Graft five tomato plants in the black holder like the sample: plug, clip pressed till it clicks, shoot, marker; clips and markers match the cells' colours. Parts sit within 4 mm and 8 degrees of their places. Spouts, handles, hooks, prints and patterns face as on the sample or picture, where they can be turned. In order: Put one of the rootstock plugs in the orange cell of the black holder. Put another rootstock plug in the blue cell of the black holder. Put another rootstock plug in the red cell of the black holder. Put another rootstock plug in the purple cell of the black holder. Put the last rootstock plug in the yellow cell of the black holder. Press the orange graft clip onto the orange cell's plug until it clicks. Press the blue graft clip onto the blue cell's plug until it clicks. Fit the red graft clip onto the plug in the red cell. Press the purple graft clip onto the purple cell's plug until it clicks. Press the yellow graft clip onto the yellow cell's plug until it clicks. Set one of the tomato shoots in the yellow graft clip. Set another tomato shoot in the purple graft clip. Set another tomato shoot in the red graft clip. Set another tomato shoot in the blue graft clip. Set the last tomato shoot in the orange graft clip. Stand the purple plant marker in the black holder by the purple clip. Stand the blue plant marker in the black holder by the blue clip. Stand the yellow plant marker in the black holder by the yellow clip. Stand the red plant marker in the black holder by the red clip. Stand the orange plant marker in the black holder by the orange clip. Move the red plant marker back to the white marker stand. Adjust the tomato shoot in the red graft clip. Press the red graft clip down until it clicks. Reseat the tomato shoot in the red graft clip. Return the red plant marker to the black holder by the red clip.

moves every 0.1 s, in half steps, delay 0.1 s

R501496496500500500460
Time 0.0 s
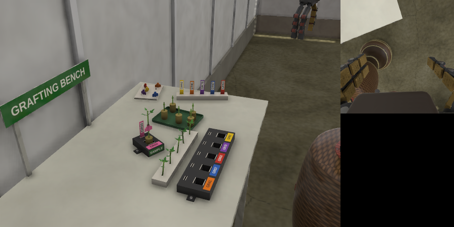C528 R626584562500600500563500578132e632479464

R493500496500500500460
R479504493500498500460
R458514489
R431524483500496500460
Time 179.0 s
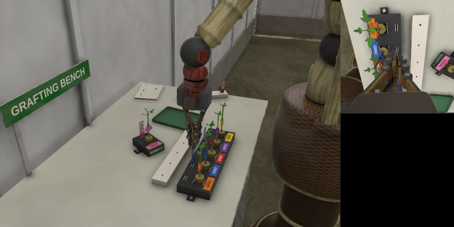C528 R514636460500600500407500536001e587500496

R499522498
R501530498
R502524499
R504512499
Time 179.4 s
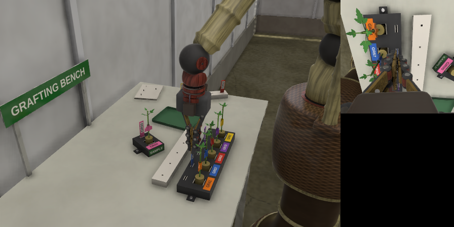C528 R513641459500600500407500536001e585502494

R504502501
hold
hold
R502498499500500500510
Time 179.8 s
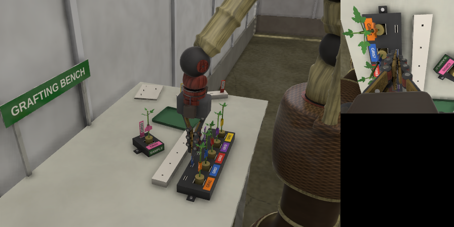C528 R513643459500600500407500536001e584503494

R502498499500500500503
hold
hold
hold
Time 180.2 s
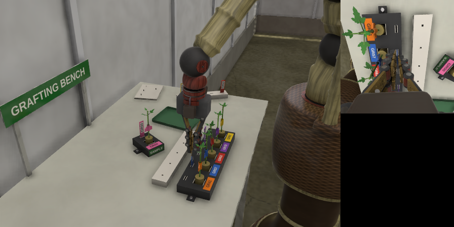C528 R513643459500600500407500536008e584503494

hold
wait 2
R502482501
R503466503500502500500
R499448519500506500500
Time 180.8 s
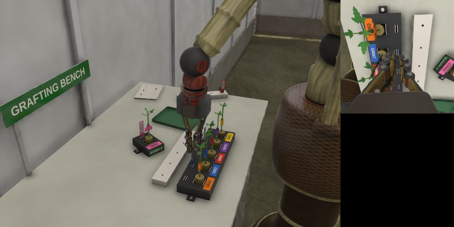C528 R513642459500600500407500536008e585502494

R495444543500510500506
R487456576500516500500
R482478600500522500500
R479492613500526500500
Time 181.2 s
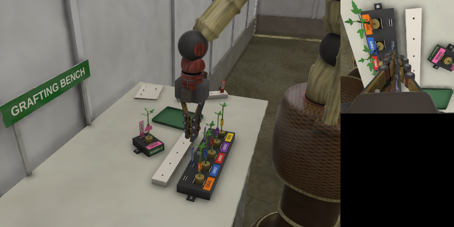C528 R512633465500600500409500541008e588497500

R477496614500526500500
R481496613502526499500
R483496612502526501500
R485496614502526501500
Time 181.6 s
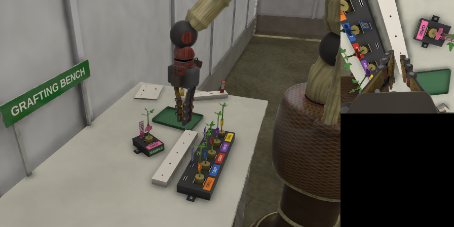C528 R506632491500600499419501559014e587496510

R488496617502526501500
R493496618502526499500
R494496618502526499500
R500496616502526499500
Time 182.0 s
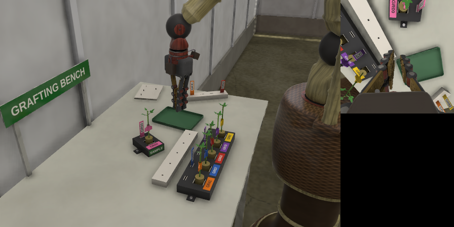C528 R503632515500600499431501573014e586496520

R504496615502528501500
R509496616502528501500
R512496615502526499500
R517496616502526499500
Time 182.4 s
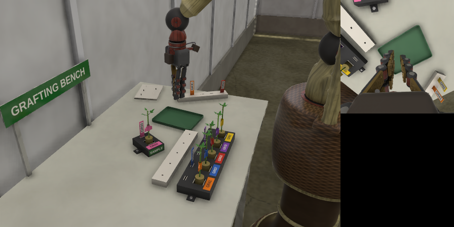C528 R503631539500600499447501585014e586496530

R519496615502526501500
R521496615502526501500
R523496614502526499500
R521498610502524499500
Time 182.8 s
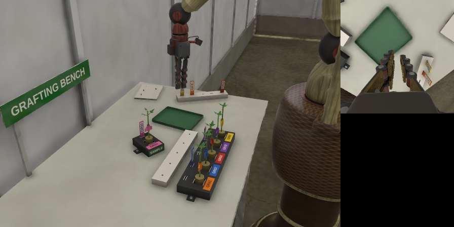C528 R506631563500600499464501593014e587497540

R521504602502524499500
R519516586502520499500
R515528564502514499500
R510534537502508499500
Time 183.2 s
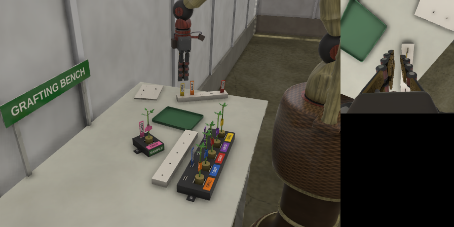C528 R509633584500600499480501598014e586499549

R504530514
R502518501
hold
hold
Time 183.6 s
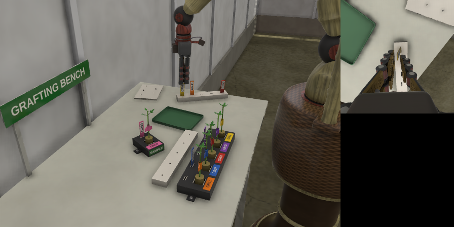C528 R510640589500600499483501599014e583503553

hold
R501496498515500502500
R501496496528500505500
R500502494526500505500
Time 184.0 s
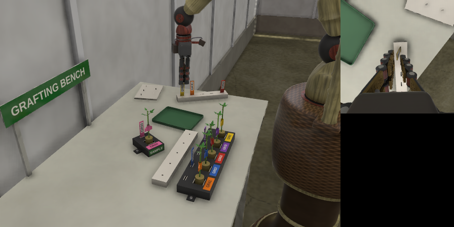C528 R510640589500600503483497599014e584502552

R501510498516500504500
R501518504
R502516506
R503508503
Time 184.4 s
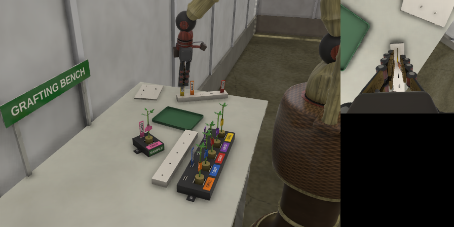C528 R510641588497599516483484597014e584502548

hold
hold
R504496499500500500486
hold
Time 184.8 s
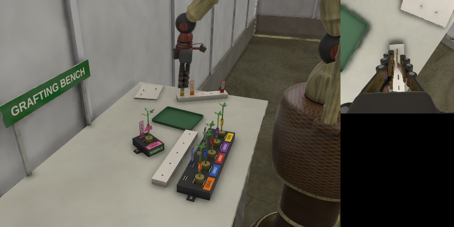C528 R510643589497599516484484597014e584503548

hold
hold
hold
hold
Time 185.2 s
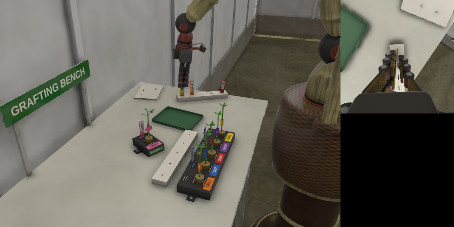C528 R510643589497599516484484597006e583503548

hold
hold
hold
hold
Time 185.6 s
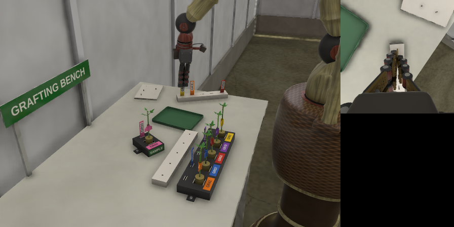C528 R510643589497599516484484597001e583503548

R503484497
R505470495
R505452488500498500500
R509446479500496500500
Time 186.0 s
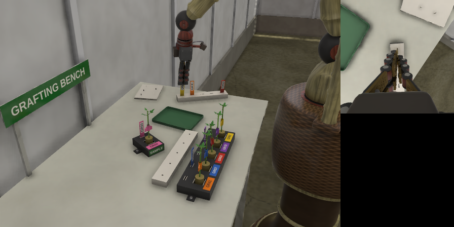C528 R510640588497599516483484597001e585501547

R513448455498486499500
R520462428496476499500
R527476408493466498500
R530486397493462498500
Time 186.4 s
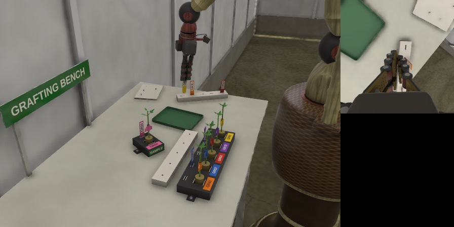C528 R513631577495599514472485595001e592495542

R531492394493460496500
R531494394493460496500
R531494394493460496500
R531494392493460496500
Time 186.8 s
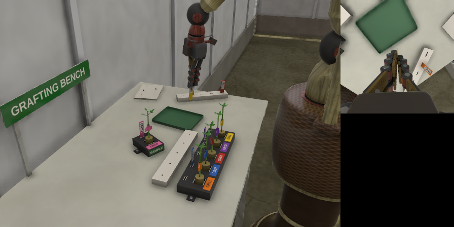C528 R519630555495599509446489583001e599490533

R531496392493460496500
R531494392493460496500
R531494392493460496500
R531494394494460493500
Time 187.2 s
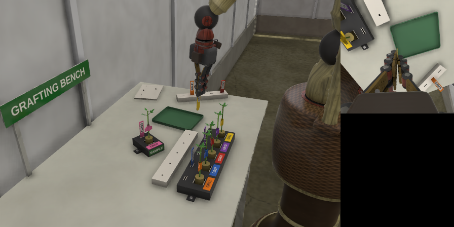C528 R525629533495600504424494565001e604488526

R531498399494462493500
R528502405495466495500
R524516421495472495500
R517528440497478497500
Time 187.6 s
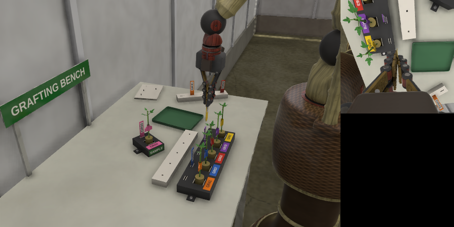C528 R531629512498600501410498544001e607487520

R510534466498488499500
R503530489
R504516501498498501500
R504504501
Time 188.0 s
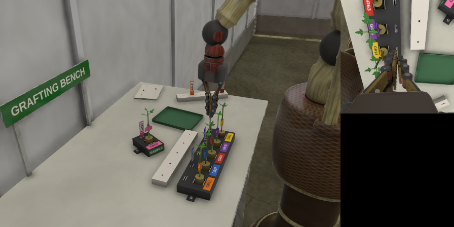C528 R532636506500600500407500537001e603489517

R504496499500500500500
hold
R502500499
R502510499
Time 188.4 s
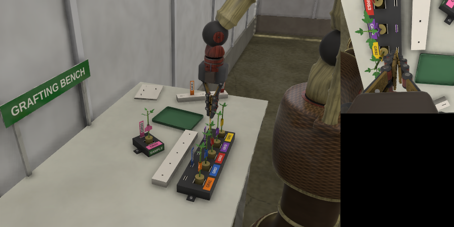C528 R532636506500600500407500536001e603489517

R502522499
R502528499
R502526499
R504514499
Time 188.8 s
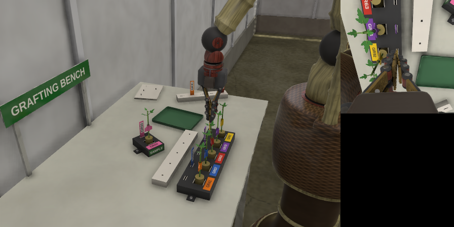C528 R532641506500600500407500536001e600491516

hold
hold
hold
R502500499500500500510
R502500499500500500503
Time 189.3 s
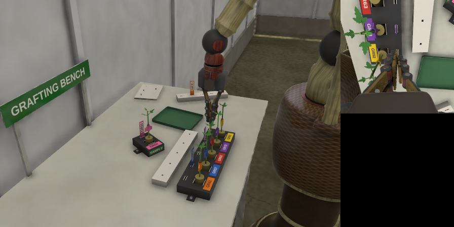C528 R532643506500600500407500536001e598492516

hold
hold
hold
hold
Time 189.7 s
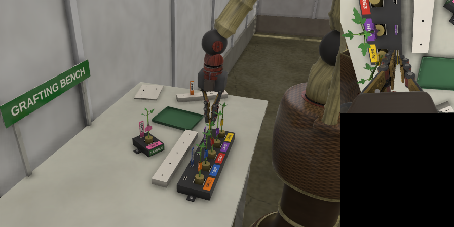C528 R532643506500600500407500536009e598492516

hold
hold
R502482501
R503466503
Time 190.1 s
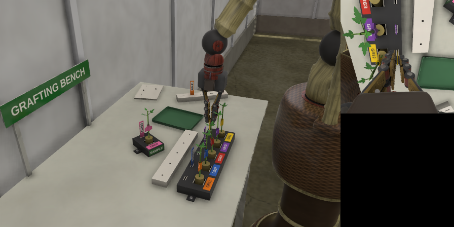C528 R532643506500600500407500536008e598492516

R505448519498506501500
R510444543500514500506
R510456576500524500500
R515478602500532500500
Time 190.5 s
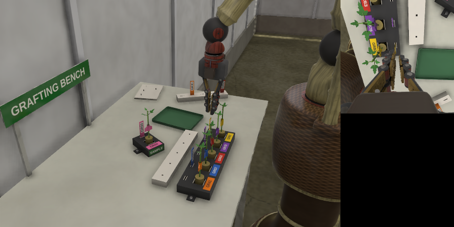C528 R533634510500600500409500541008e605488519

R516492614500536500500
R517496616502536499500
R521498615502536499500
R524498614502536499500
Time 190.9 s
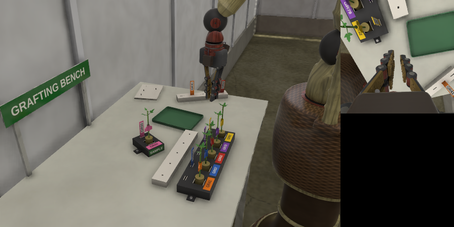C528 R535632535500600499423500563014e608487526

R529496614502538499500
R533496613504538499500
R539496612504536499500
R542496611502536499500
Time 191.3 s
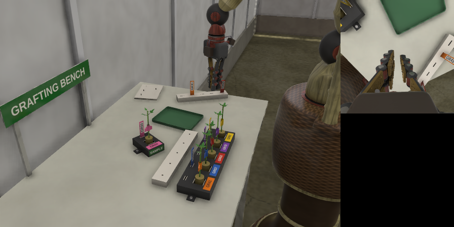C528 R541632558500600499442501582014e610487534

R546496610502536499500
R548498607502538499500
R549500603504536499500
R547502597504534499500
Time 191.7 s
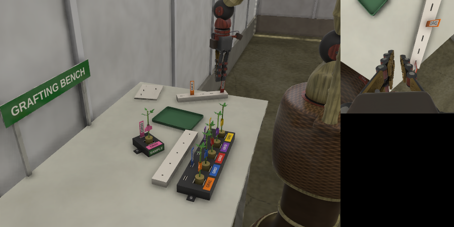C528 R550631581499600498465501594014e612487541

R540516580502528499500
R531530560502520499500
R518536535502512499500
R508532514
